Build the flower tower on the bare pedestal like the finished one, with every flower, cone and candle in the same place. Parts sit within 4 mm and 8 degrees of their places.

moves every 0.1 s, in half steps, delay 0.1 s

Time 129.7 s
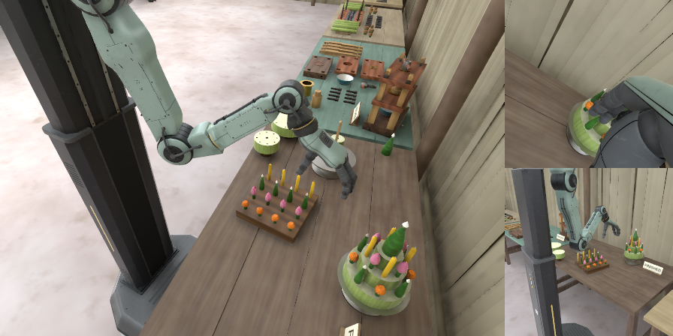C541 R555644397500600500588500453115t519487648i527625649m505626650r484626645e452629414

hold
Rm500498500
Ri497500500m500477498r500488501
Ri495500500m501448482r500451492
Ri493500499m502436455r502430465
Rm502454450r503440438
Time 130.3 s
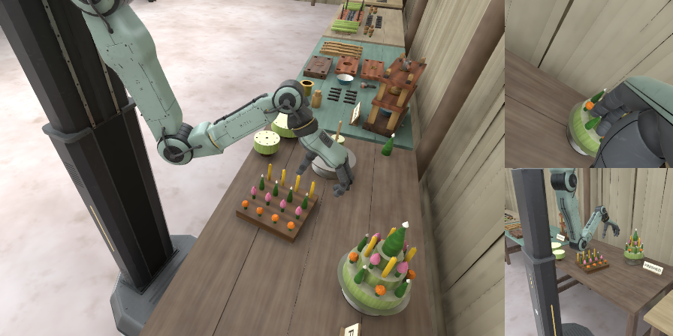C541 R555644397500600500588500453092t519487648i522623649m506572630r483576636e452629414

Rm502480464r504472445
Rm501495486
Rm500498492r500500491
Ri500501500m500500494
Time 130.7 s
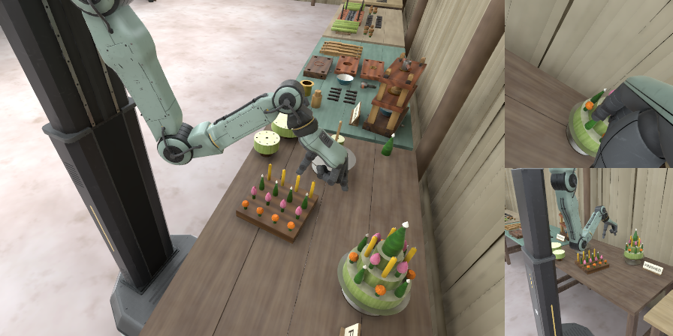C541 R555644397500600500588500453081t520487647i520621650m508553595r487548581e452629414

R500500503498498501500t500503501i500497500m500500496
R498500510497494503500t500507501i500494500
R495500528493486504500t500510501i500491500
R490500550485474507500t500511500i500490500
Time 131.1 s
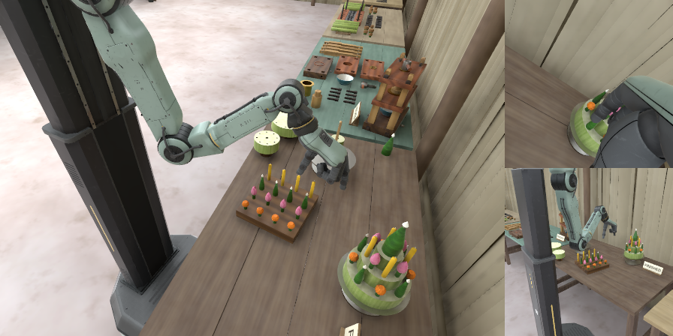C541 R555644398499600498590500456073t520492649i520616650m508553590r487548580e452629414

R486500570479464510500t500510500i500490500
R482500584473458512500t500510500i500489500
R480500591472454513500t500511500i500495500
R481502592472452513500t500510500i500495500
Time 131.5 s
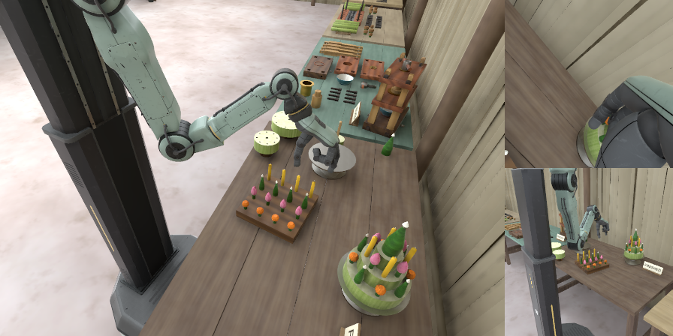C541 R551644414494598479599503483053t520505649i520602650m508553590r487548580e451630418

R480502591472450513500t500503500i500495500m500500499r500500499
R480502591473450512500t500511500i500485499m500500497r500500497
R478502592472452510500t500501500i500499500m501500500r500501500
R477502590469452510500t500505500i500498500m500500501
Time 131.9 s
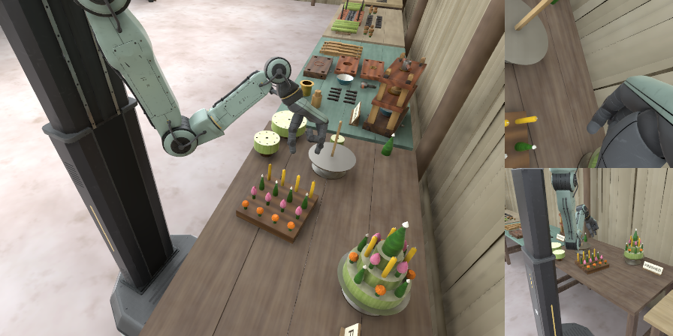C541 R547644436498588453596514524036t520517649i520592650m508553588r487548578e450630425

R475504589469452510500t500497500i500507500
R475504589471452509500
R475504589471450509500
R474504587471450509500r500499500
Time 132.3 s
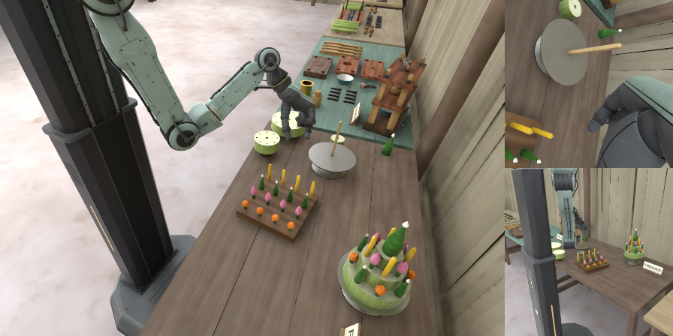C541 R543645453512576436582528549042t520514649i520598650m508553590r487549580e450629430

R474504587470452507500
R474504587468452506500
R473504586468450506500
R473504583470450505500
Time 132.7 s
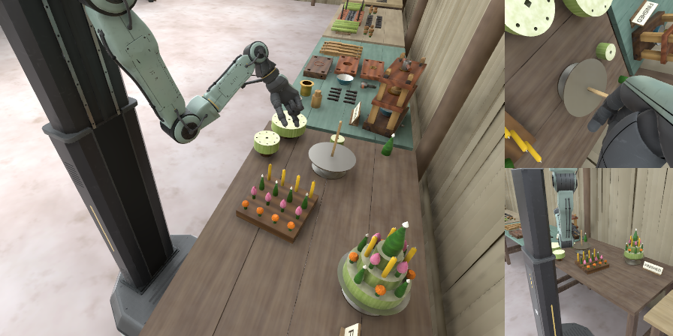C541 R539645472534560428558547567043t520514649i520599650m508553590r487548580e449628437

R473504583469450503500
R475504582467450501500
R475504582467452501500
R475504582467452501500
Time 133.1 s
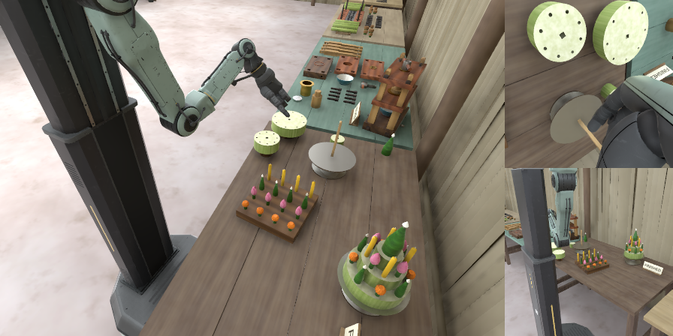C541 R534645491561543433529567569043t520514649i520599650m508553590r487548580e448627444

R475504582467450501500
R475504579467450499500
R474504577466450497500
R475502579466450497500
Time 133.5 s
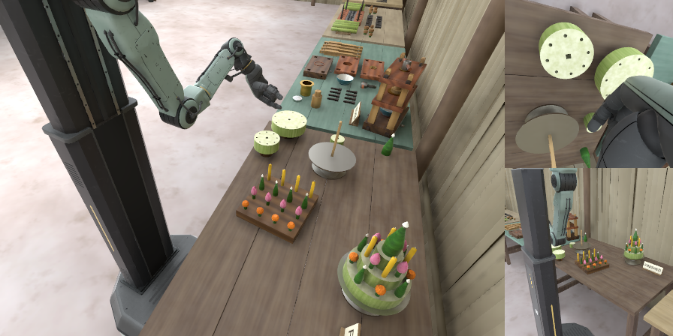C541 R530645510583527451505584555043t520514649i520599650m508553590r487548580e446625451

R476502577465450496500
R478502576466450494500
R478508576466450494500
R479516575465450493500
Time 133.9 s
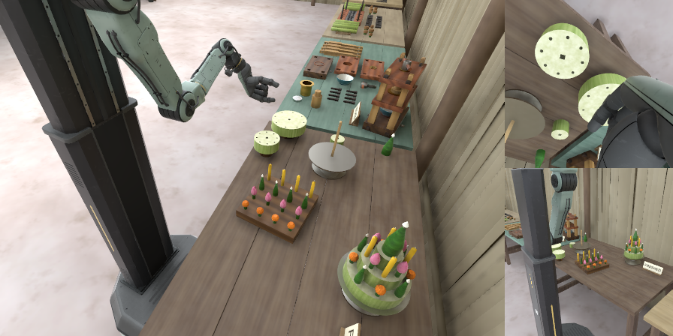C541 R526645530597514481492595529043t520513649i520599650m508553590r487548580e443623457

R480534569468454490500
R482556560472460492500
R489558543481470496500
R494540524490482498500
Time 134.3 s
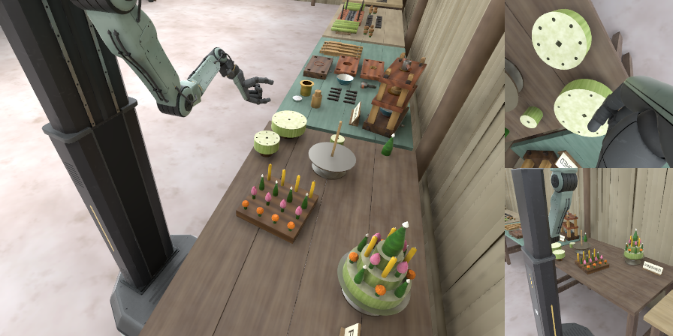C541 R522656547599507513493600501043t520513649i520599650m508553590r487548580e441621462

R498522510497492500500
hold
hold
hold
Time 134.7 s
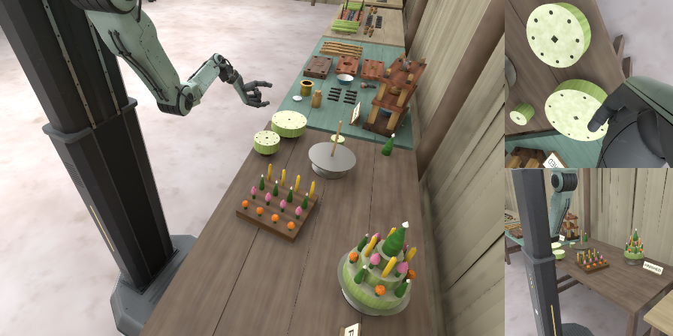C541 R522658548598507516493600499043t520513649i520599650m508553590r487548580e441620462

hold
R500506500
R499518498e500518500
R499534498e500536500
R500546500e500542500
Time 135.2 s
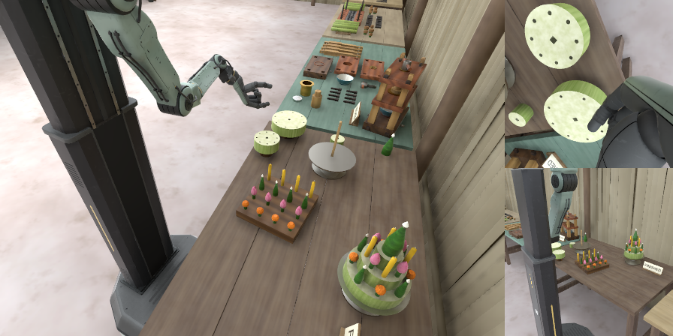C541 R521662548598507516493600499043t520513649i520599650m508553590r487548580e441624462

R501548502e500540500
R500542500e500540500
R500538500e500540500
R500534500e500540500
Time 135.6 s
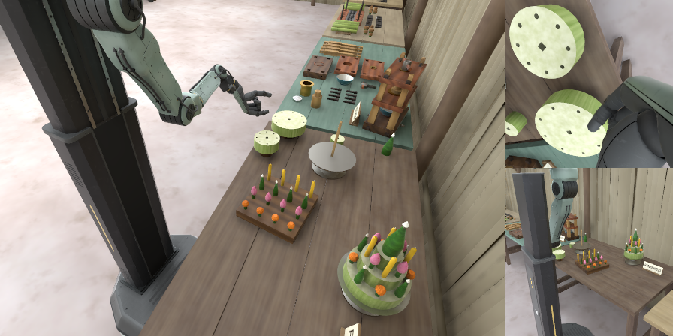C541 R522671548598507516493600499043t520513649i520599650m508553590r487548580e441631462

R500524500e499538498
hold
hold
hold
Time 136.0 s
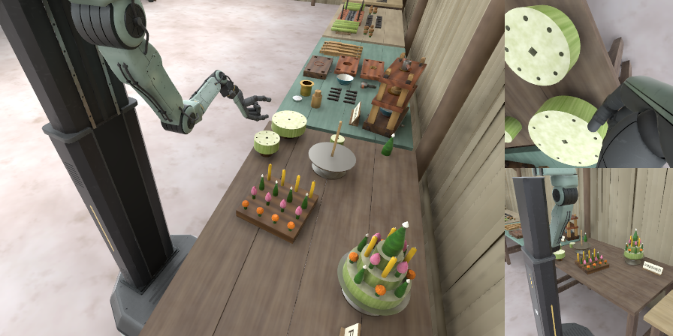C541 R522676548598507516493600499043t520513649i520599650m508553590r487548580e441638462

hold
hold
R499504498
R496512498
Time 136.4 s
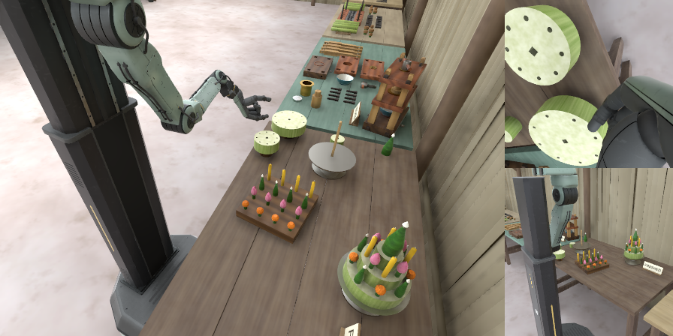C541 R521676548598507516493600499043t520513649i520599650m508553590r487548580e441638462

R493526498
R490538498
R490544498499498498500
R490548498
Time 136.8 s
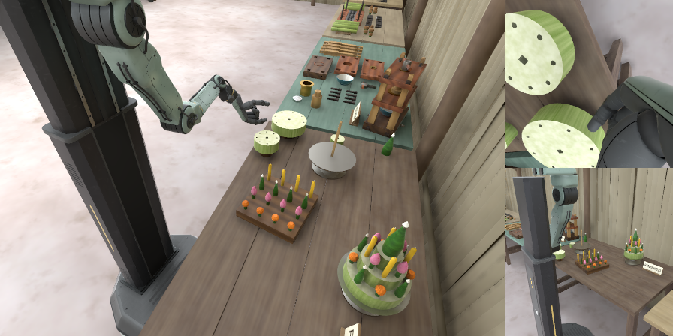C541 R520684548598506516494600499043t520513649i520599650m508553590r487548580e440638462

R494550500
R500548500
R510544502
R521540503
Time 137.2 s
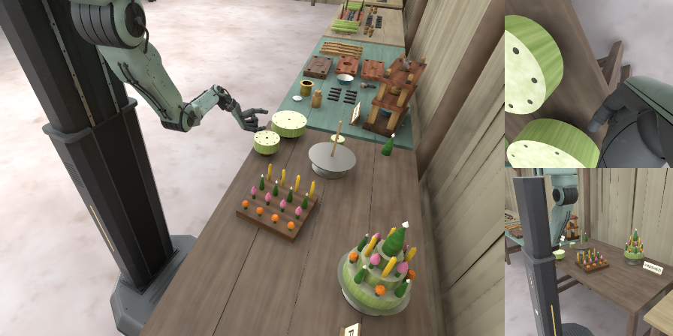C541 R519693548598506516494600499043t520513649i520599650m508553590r487548580e441637464

R536528506
R545516507
R545506509
R541504508
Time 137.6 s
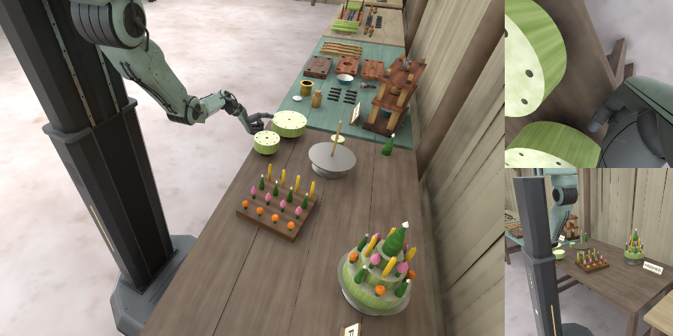C541 R529699549598506516494600499043t520513649i520599650m508553590r487548580e447632471

R528502505
R515500503498500501500
R506500500
hold
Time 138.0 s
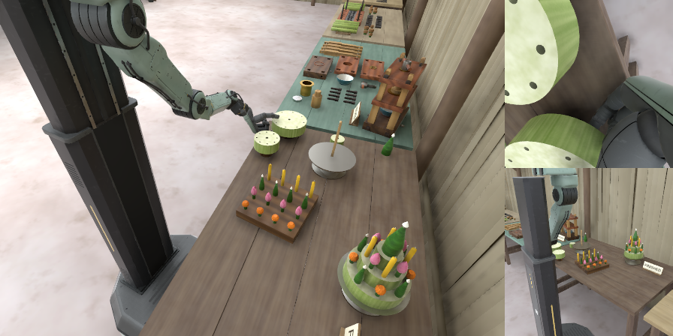C541 R533699550598506516494600498043t520513649i520599650m508553590r487548580e449630473

hold
Rt500502500i500498500
Rt500503500i500497500
Rt500508499i500492500m500500498r500501498
Rt500501500i500499500m500499500r500501500
Rt500506500i500494500m500500499r500500499
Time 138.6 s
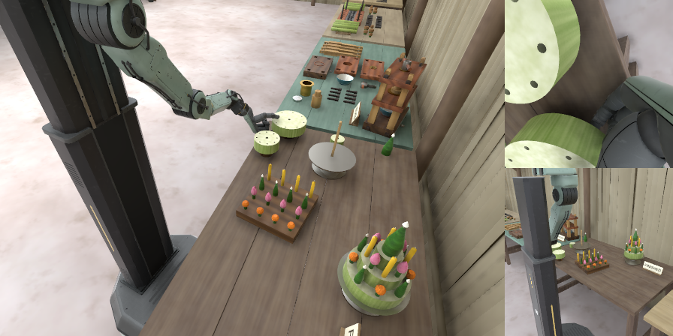C541 R533699550598507516494600498038t520517649i520595650m508553589r487548579e449630473

Rt499500500i500499500m500500501r500500501
Rt500504500i500495500
Rt500504500i500496500r500500501
hold
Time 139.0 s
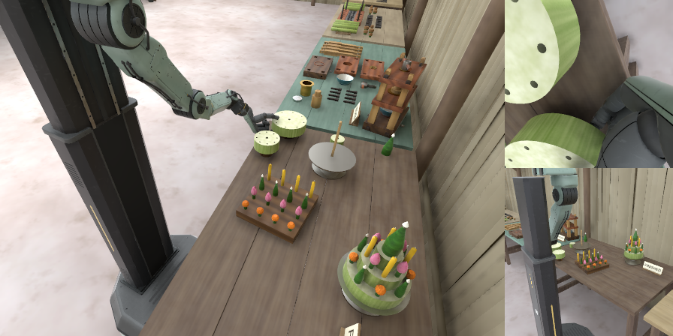C541 R533699550598507516494600498031t519521649i520590650m508552589r487549579e449630473

Rt500504500i499501500
Rt500504500
Rt500499500i500501500
Rt501510498i502489498m500500499r500500498
Rt502521496i503478496m500500496r500500496
Rt503529493i504471493
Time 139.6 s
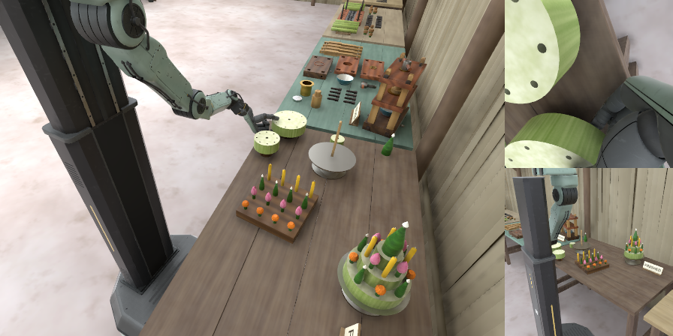C541 R533699550598507516494600498027t519525649i520589650m508552589r487549579e449630473

Rm500500496r500500496
Rt502529492i503471492m500500496r500500497
Rm500500496r500500497
Rm500500496r500500497
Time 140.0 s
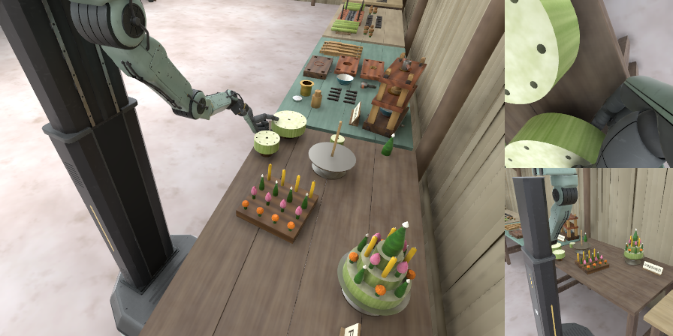C541 R533699550598507516494600498024t519527649i519587649m508552583r487549574e449630473

hold
R500498500m500500496r500501497
R501496502
R501492502m500501497r500501497
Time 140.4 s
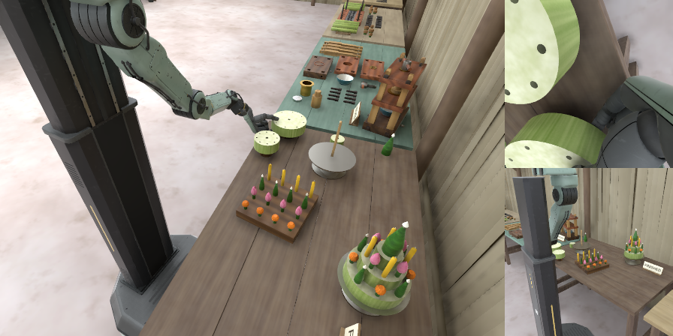C541 R533699550598507516494600498024t519527648i519588649m508553579r487549570e449630473

R500486500
R500480500t503528492m500501498r500501498
R500474500
R500472500502500499500
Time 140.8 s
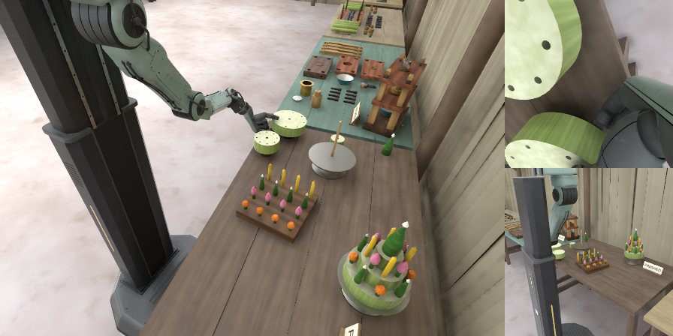C541 R533697550598508516493600498024t519527649i519588649m508554576r487550568e449631472

R499472498
R499474498
R500478500
hold
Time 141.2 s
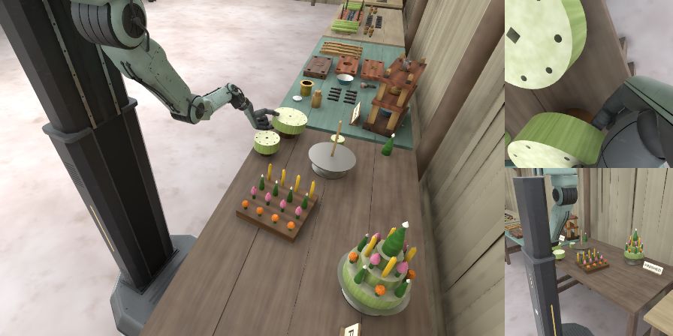C541 R533691550598509517491600498025t519527649i519588649m508554575r487551567e448633469

R499492498
R499494498
R500494500500500494500
hold
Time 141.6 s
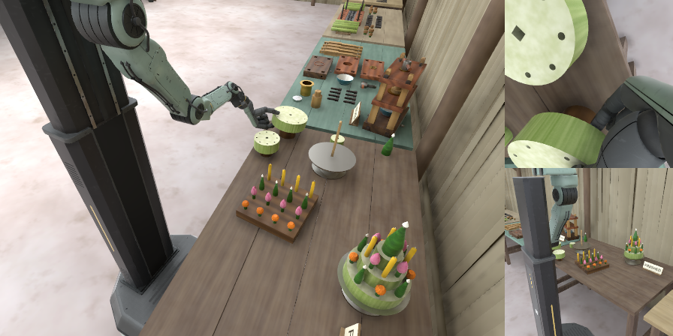C541 R533691550598509516492600498025t519527649i519588649m508554575r487551567e448633469

R499496498
R499496498502500496500
R500496497
R500492494
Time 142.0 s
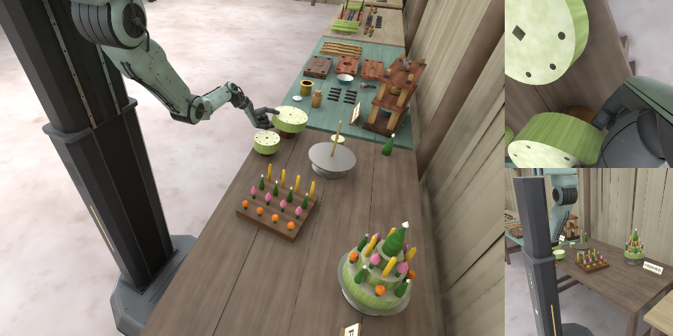C541 R533690550598508516493600498025t519527649i519588649m508554575r487551567e448633469

R505484488
R511476483500500494500
R518464472502500493500
R523454462
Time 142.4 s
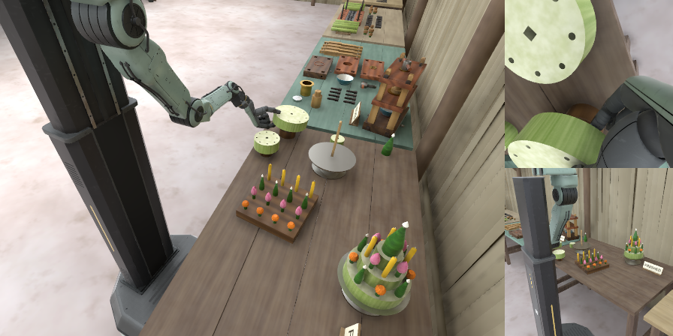C541 R535688548598507517493600498025t519527649i519588649m508554575r487551567e448634467

R526446457502500493500
R529442454
R529442454
R528442456501502492500
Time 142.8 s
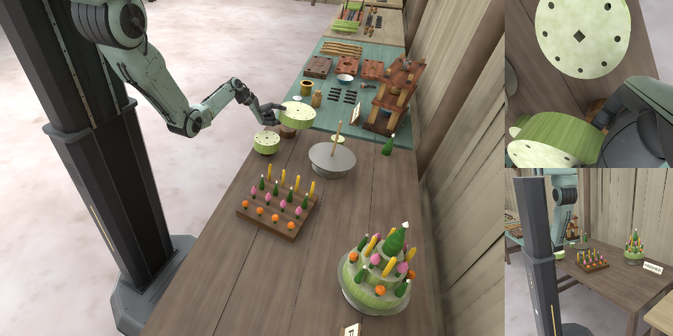C541 R541676538598506517494600499025t520527649i519588649m508554575r487551567e447640455

R528442456
R529442454501502492500
R529442454
R528444453502500493500
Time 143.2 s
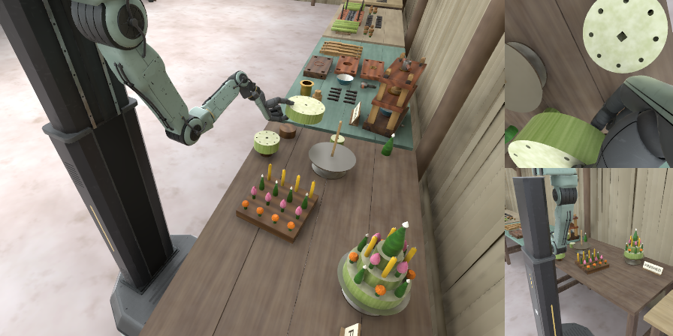C541 R547665529599503517497600499025t520527649i519588649m508554575r487551567e447642451

R529444454
R528444456502502493500
R529446454501502492500
R532448452t501528492i505471493r499501500
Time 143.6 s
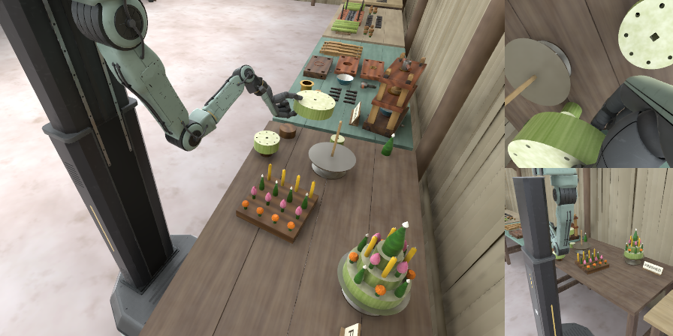C541 R554652517599501517499600500025t520527649i519588649m508554575r487551567e449643445

R533452449501500492500
R533458446
R536466441502502493500
R539476441502502493500
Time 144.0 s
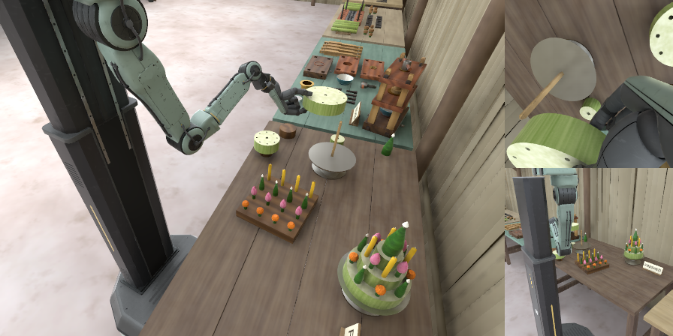C541 R561642505599499517501600500024t518528648i521588650m508554575r486552567e451644441

R538486442501500492500
R536492443
R530496449502502493500t505527492i503470492
R525500458502502493500
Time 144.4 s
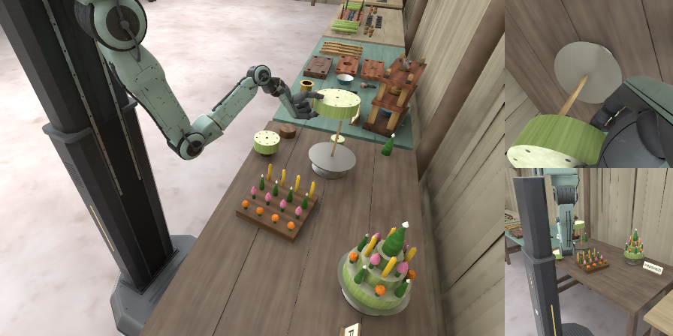C541 R569640494598497517504600500024t517528648i521588650m508554575r486552567e451645437

R517510470
R512514480
R505512488
R502506493
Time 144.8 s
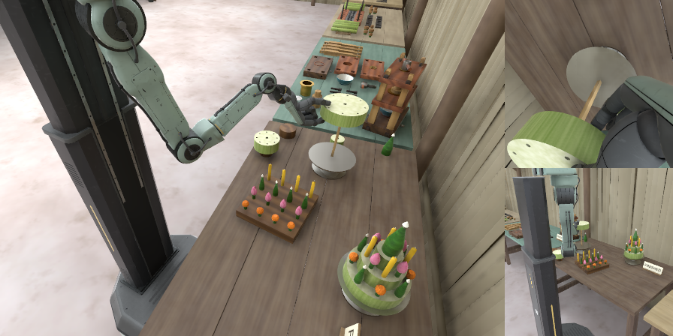C541 R573642487599495517505600500024t520528648i519588650m508554575r486552567e451646434

hold
hold
hold
hold
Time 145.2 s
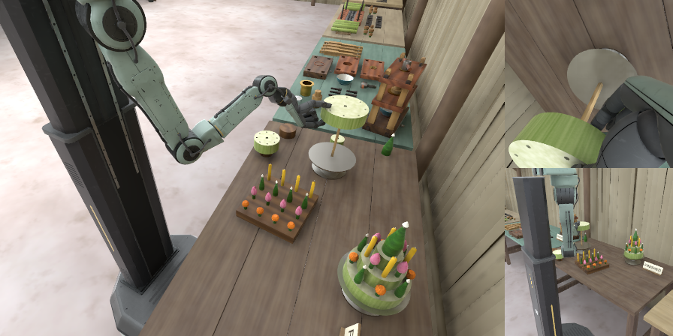C541 R574644486599495516505600500024t520528648i519588650m508554575r486552567e450646433

hold
R499494498
hold
R497494500
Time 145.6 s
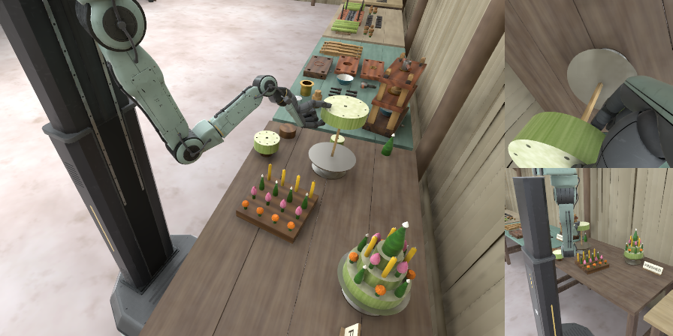C541 R574644486599495516505600500024t520528648i519588650m508554575r486552567e450646434

hold
hold
hold
R499498498
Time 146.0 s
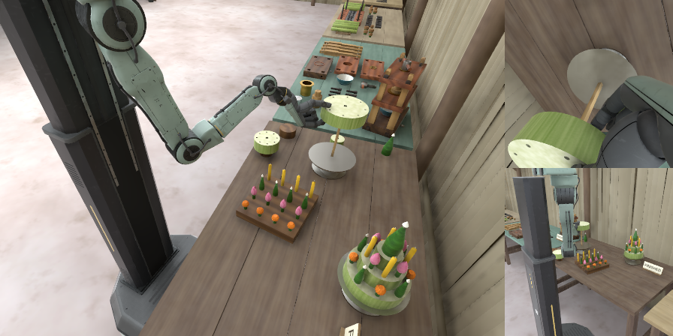C541 R573643486599495516505600500024t520528648i519588650m508554575r486552567e450646434

R499500498
R499500498
R497500500t501527492
R496500498
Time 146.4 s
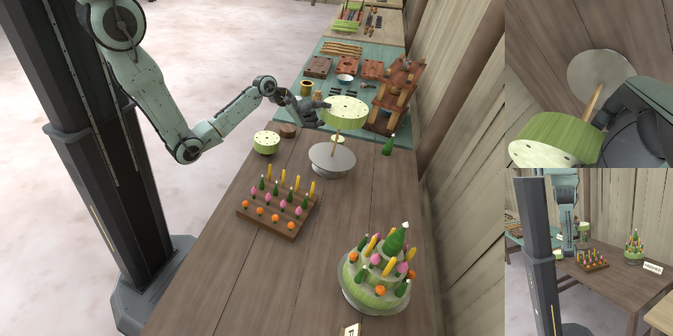C541 R573644486599495516505600500024t520528648i519588650m508554575r486552567e450646433

R499502498
R499506498
R499508498
R499510498
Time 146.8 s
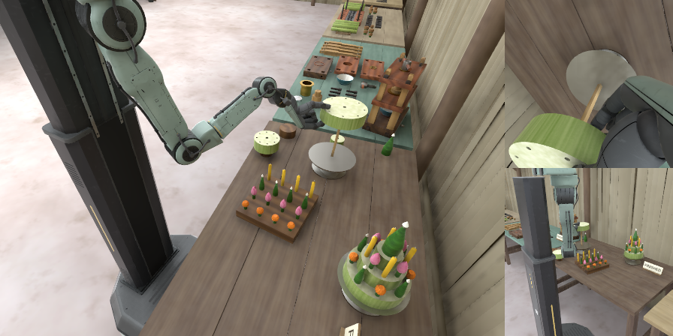C541 R573646486599495516505600500024t518528648i519588650m508554575r486552567e449646433

R499510498
R499512498
R498514501
R498518501
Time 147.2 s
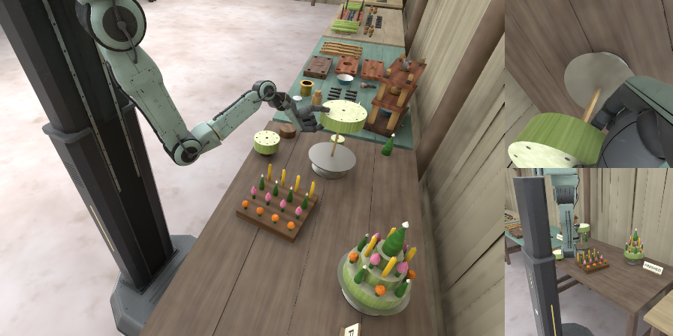C541 R573649486599495516505600500024t518528648i519588650m508554575r486552567e449647432

R499524498
R499526498
R499532498
R499534498
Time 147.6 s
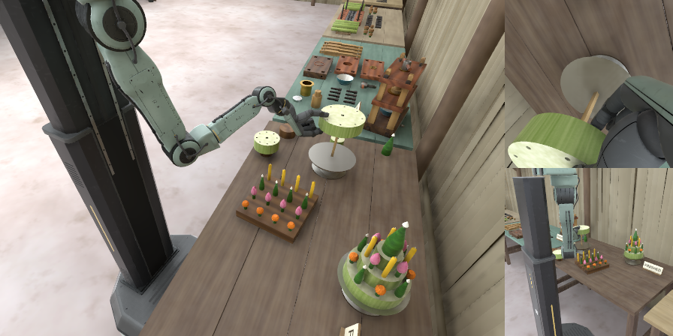C541 R573656486599495516505600500024t518528648i519588650m508554575r486552567e447647431

R499536498
R498534501
R499536498
R499534498
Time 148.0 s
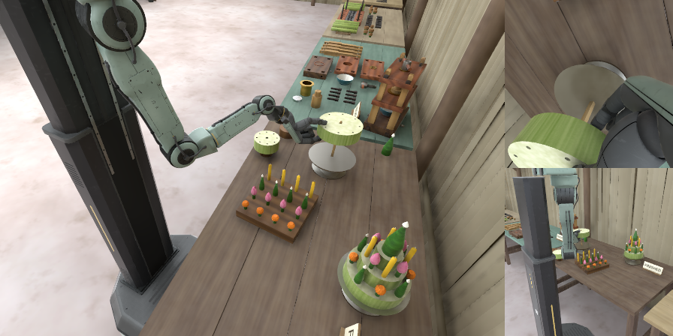C541 R573663486599495516505600500024t518528648i519588650m508554575r486552567e446647431

R499536498
R498534501
R499536498
R499534498
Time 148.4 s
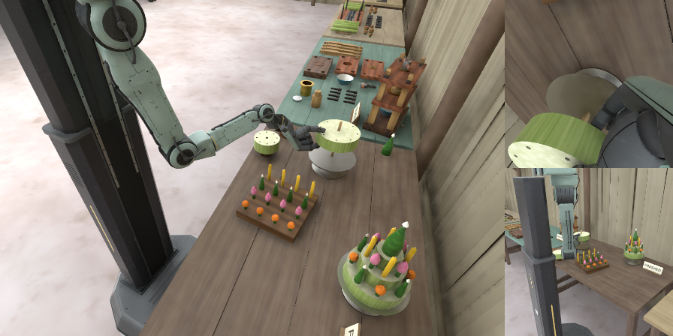C541 R573673486599495516505600500024t518528648i519588650m508554575r486552567e446647430

R499532498500500497500
R500526500
R500520500
R499514498
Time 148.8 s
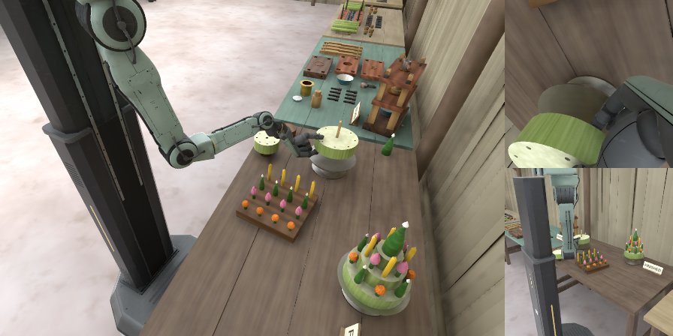C541 R573681485599495516505600500024t518528648i519588650m508554575r486552567e446647430

R499508498
R499504498
hold
R500496500
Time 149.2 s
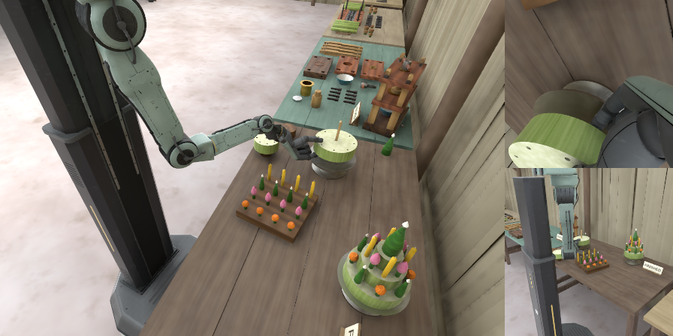C541 R573683485599495516505600500024t518528648i519588650m508554575r486552567e446647430

hold
hold
R504494499497502521500t503521495i504477495
R511490501494502539500t501507499i501492499
R511488504494500536500t500499500i500499500
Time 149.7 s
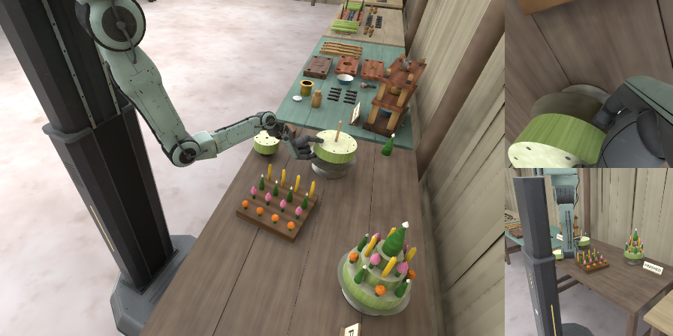C541 R574683486598510515490599498024t519529648i519590650m508554575r486552567e450646433

R510494502495500528500i500499500
R504498499497500524500t500497500i500498500
R497502497497500521500i500498500
R492502496497502515500t500496500i501499499
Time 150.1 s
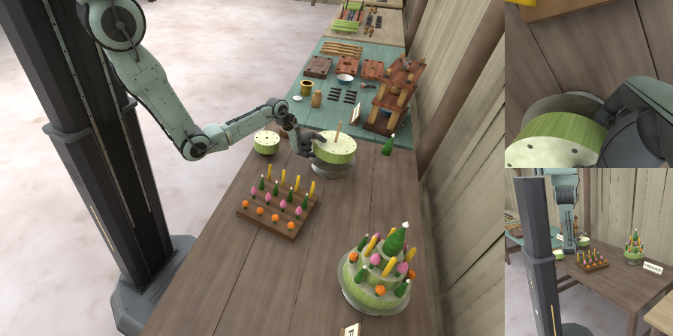C541 R575683486595527515473596495028t519527648i519594650m508554575r486552567e456644436

R489502496498502510500t500492500i501502499m500499504r500499503
R487502498498500507500t501491500i501504499m500499507r500499506
R486502496i500503500m500501508r501499506
R485502494m500500507r501499507
